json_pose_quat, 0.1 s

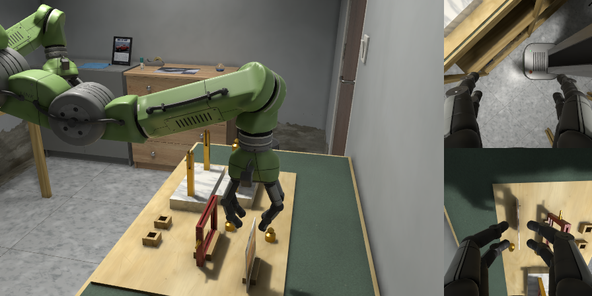R 472 -512 143, 1 0 -100, -67 75 -1, 30, tips 19 -23 147, 18 23 147, -18 23 146, -18 -23 147. L 307 128 222, -1 -30 -95, -100 2 0, 126, tips 18 74 147, 18 -74 147, -18 -74 147, -18 74 147. Base. Camera 58 -990 549, 54 75 -38, 82 -58 1
{"right": {"position": [0.472, -0.512, 0.143], "rotation": [0.003, -0.357, 0.934, -0.002], "gripper": 0.030, "thumb": [0.019, -0.023, 0.147], "index": [0.018, 0.023, 0.147], "middle": [-0.018, 0.023, 0.146], "ring": [-0.018, -0.023, 0.147]}, "left": {"position": [0.307, 0.128, 0.222], "rotation": [0.108, 0.691, -0.707, 0.104], "gripper": 0.126, "thumb": [0.018, 0.074, 0.147], "index": [0.018, -0.074, 0.147], "middle": [-0.018, -0.074, 0.147], "ring": [-0.018, 0.074, 0.147]}, "base": [0.000, 0.000, 0.000]}

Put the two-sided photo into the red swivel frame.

{"right": {"position": [0.472, -0.512, 0.137], "rotation": [0.000, -0.357, 0.934, -0.002], "gripper": 0.028, "thumb": [0.019, -0.021, 0.147], "index": [0.018, 0.022, 0.147], "middle": [-0.018, 0.022, 0.146], "ring": [-0.018, -0.022, 0.147]}, "left": {"position": [0.307, 0.127, 0.222]}}
